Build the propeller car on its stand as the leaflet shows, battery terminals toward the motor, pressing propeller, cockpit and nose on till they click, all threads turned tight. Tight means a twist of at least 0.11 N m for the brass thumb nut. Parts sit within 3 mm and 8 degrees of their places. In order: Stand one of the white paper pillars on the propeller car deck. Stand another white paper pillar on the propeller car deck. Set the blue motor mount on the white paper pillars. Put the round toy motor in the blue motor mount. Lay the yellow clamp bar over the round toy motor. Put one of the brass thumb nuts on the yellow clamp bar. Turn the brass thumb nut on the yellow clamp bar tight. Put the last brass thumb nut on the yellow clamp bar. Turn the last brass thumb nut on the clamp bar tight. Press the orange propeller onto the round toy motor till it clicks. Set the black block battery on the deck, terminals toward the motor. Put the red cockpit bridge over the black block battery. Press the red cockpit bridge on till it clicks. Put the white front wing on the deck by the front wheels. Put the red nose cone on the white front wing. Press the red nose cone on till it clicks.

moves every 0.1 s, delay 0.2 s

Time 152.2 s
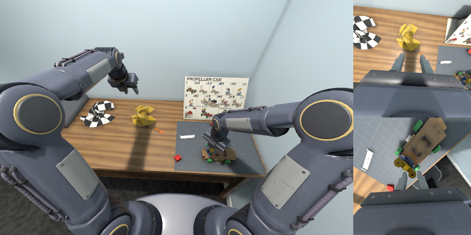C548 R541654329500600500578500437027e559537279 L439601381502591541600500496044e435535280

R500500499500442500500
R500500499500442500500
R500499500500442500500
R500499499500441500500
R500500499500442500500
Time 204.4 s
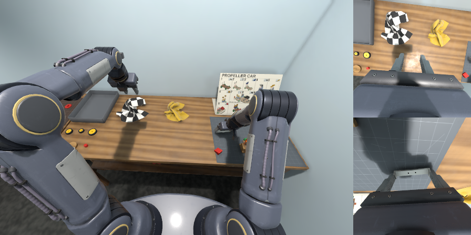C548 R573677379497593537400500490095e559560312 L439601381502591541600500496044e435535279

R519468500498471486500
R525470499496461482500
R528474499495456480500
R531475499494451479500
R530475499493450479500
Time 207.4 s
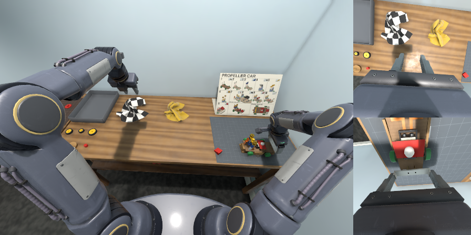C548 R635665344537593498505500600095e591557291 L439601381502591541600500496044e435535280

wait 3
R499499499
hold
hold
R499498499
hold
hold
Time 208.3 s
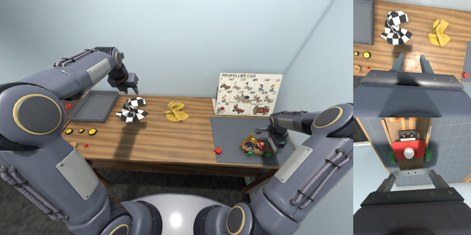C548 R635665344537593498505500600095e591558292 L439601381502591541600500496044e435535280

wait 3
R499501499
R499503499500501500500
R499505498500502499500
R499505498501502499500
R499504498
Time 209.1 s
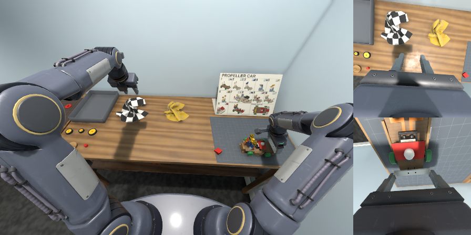C548 R635666344537593498506500600095e591558292 L439601381502591541600500496044e435535280

R499502499
hold
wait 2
R499500499
R499501499
R499502499
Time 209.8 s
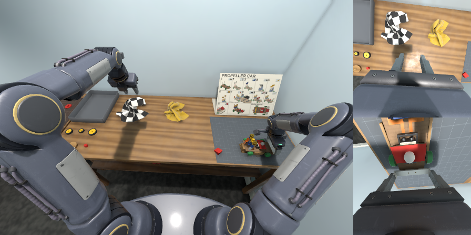C548 R635668344538592498507500600095e591559293 L439601381502591541600500496044e435535280

R499503499
R499503499
R499503499
hold
hold
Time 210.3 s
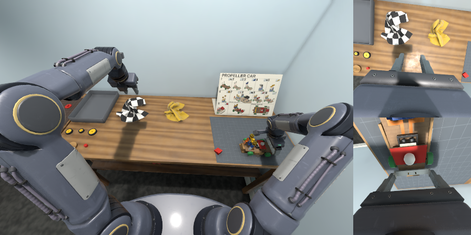C548 R635670344538592498507499600095e591559294 L439601381502591541600500496044e434535280

hold
R499499499500500500510
hold
hold
hold
hold
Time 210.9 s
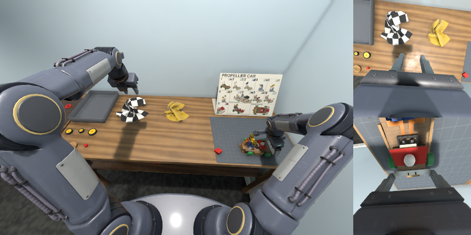C548 R635670344538592498507500600104e591560294 L439601381502591541600500496044e435535280

hold
R500496499
R500491499
R499483500501504501500
R498475500504510501500
R496466499509519502500
R493460499513530504500
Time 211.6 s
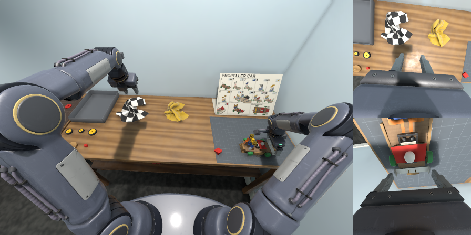C548 R635667344537593497509499600105e591558292 L439601381502591541600500496044e434535280

R489460499516540505500
R483465499518547506500
R476475499518550507500
R469484498517551508500
R462491498516552508500
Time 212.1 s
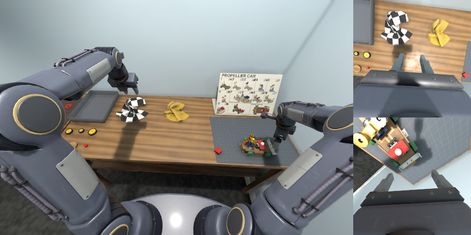C548 R630648344530595500563480575105e586549283 L439601381502591541600500496044e435535280

R457496497515553508500
R456499497513552509500
R455500497512553510500
R455501497511553510500
R457502497510552510500
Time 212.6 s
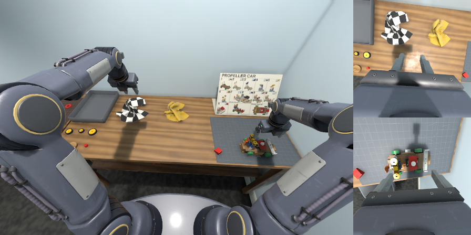C548 R611644343518598505598482487105e579542278 L439601381502591541600500496044e435535280

R457506496508554512500
R457511497507554513500
R459515497506553513500
R460518497504553513500
R460519497503554513500
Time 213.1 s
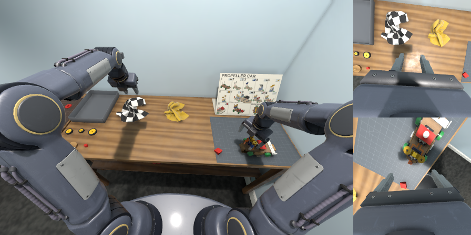C548 R588647342506599510545507411105e572539276 L439601381502591541600500496044e435535280

R461518497501553514500
R463519497500550514500e488503513
R465521498499547513500e488505516
R472521499499537510500e489506518
R480519499499526508500e492507518
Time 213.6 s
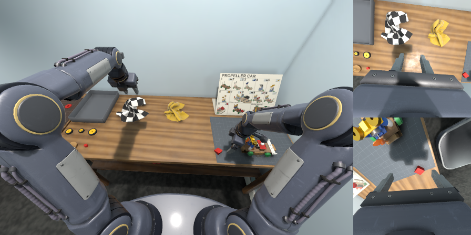C548 R567657341494599515450509414105e564539282 L439601381502591541600500496044e435535280

R488516499500515505500e497507515
R494513499500507502500
R498507500
hold
hold
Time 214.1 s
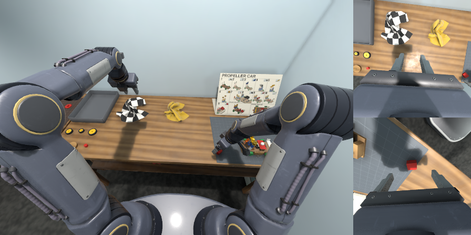C548 R558667340489598517418500443105e560542290 L439601381502591541600500496044e435535280

hold
hold
hold
R501500499
hold
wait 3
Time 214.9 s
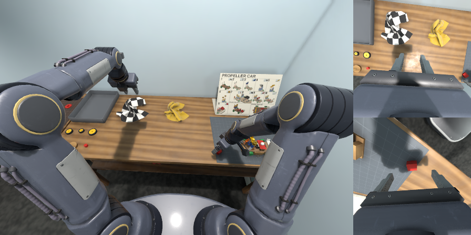C548 R558668341489598517418500443105e561543291 L439601381502591541600500496044e435535280

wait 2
R500504500501500501460 L500499499500500500460
R499509500501500501460 L500499499500500500460
R499515500501500501460 L500499499500500500460
R498519501
R499520501501500501460
R499517501501500500470 L500500499500500500469
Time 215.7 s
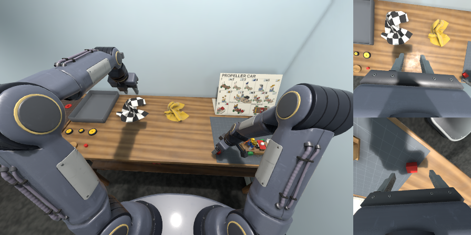C548 R557673341487598518418500443085e563545294 L439601381502591541600500496038e435535280

R499512500500500500500
R499507500
hold
hold
hold
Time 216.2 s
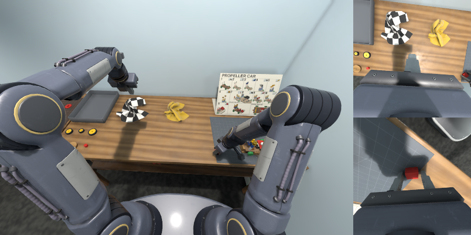C548 R557680342487598518418500443048e565550300 L439601381502591540600500496000e435535280

hold
hold
R500500499500500500482
hold
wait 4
R500496500 L503500498
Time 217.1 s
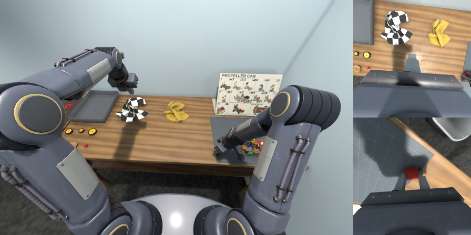C548 R557680342487598518418500443032e565551300 L439601381502591540600500496000e435535280

R500492499 L510501496500502500500
R501485501501498499500 L521504493500504500500
R503477503501495498500 L534507490500507500500
R508470509501487497500 L545510488499509500500
R515466517501477494500 L555513485499510499500
